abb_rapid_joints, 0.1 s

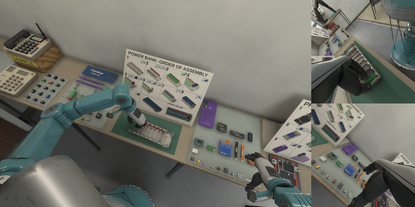R joints 8 59 36 130 68 -99 19, 400 -430 1007, 0 0 -100, 100 0 0, 96, tips 15 -12 123, 21 106 124, 4 106 125. L joints 73 25 -61 97 78 -90 -31, 475 78 895, 3 27 -96, 6 96 28, 21, tips 15 -29 124, 21 -65 126, 4 -65 125. Torso joints 252. Base. Camera 202 -95 1620, 50 13 -86, 33 -94 5
T_ROB_R: MoveAbsJ [7.9,59.4,36.3,129.7,67.5,-99.5,18.8], vmax, fine, tool0;
T_ROB_R: g_MoveTo 96.0;
T_ROB_R: Set_thumb [15.0,-12.0,123.1];
T_ROB_R: Set_index [21.2,105.6,124.2];
T_ROB_R: Set_middle [4.1,106.3,125.3];
T_ROB_L: MoveAbsJ [73.1,25.2,-60.8,96.9,77.5,-90.2,-30.7], vmax, fine, tool0;
T_ROB_L: g_MoveTo 20.6;
T_ROB_L: Set_thumb [15.5,-29.1,124.3];
T_ROB_L: Set_index [21.3,-64.7,125.6];
T_ROB_L: Set_middle [4.3,-64.6,125.1];
Set_torso [252.2];
Set_base [0.0,0.0,0.0];

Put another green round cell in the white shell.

T_ROB_L: MoveAbsJ [74.4,25.5,-59.8,97.4,78.9,-91.6,-30.1], vmax, fine, tool0;
T_ROB_L: g_MoveTo 20.9;
T_ROB_L: Set_thumb [15.5,-29.2,124.3];
T_ROB_L: Set_index [21.3,-64.9,125.6];
T_ROB_L: Set_middle [4.4,-65.1,125.6];
Set_base [0.0,0.2,0.0];
